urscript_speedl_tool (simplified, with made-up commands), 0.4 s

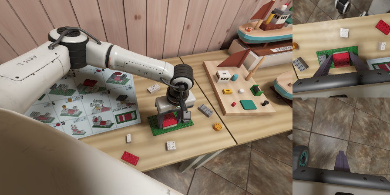R 385 972 -252, 32 94 6, 85 -26 -45, 0. L 98 526 279, 0 100 0, -96 0 -28, 73. Base. Head 25 52. Camera 1305, 0 79 62, 100 0 0

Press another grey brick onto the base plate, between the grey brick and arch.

right: speedl(in_tool([0.000, 0.000, 0.000, 0.00, 0.00, 0.00]), a=5)
right: rq_move(255)
left: speedl(in_tool([-0.002, -0.001, -0.035, 0.00, 0.00, 0.00]), a=5)
left: rq_move(111)
set_base([0.000, 0.000, 0.000])
set_head([0.00, 0.00])
